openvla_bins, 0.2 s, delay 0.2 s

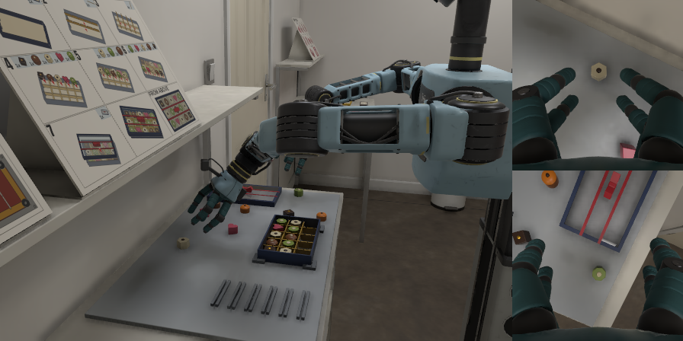R 97 -24 1392, -42 88 21, -20 -31 93, 112, tips 19 -66 131, 19 66 131, -19 66 131, -19 -66 131. L -137 116 1092, -64 76 7, -25 -30 92, 48, tips 19 32 131, 19 -32 131, -19 -32 131, -19 32 131. Base. Camera 1364, 1 -95 -32

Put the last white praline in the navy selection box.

128 128 128 128 128 128 255 128 128 128 128 128 128 128 128 128 128 128 128 121 134 129 128 127 127 110 128 128 128 128 128 128 128 128 128 128 128 128 128 128 128
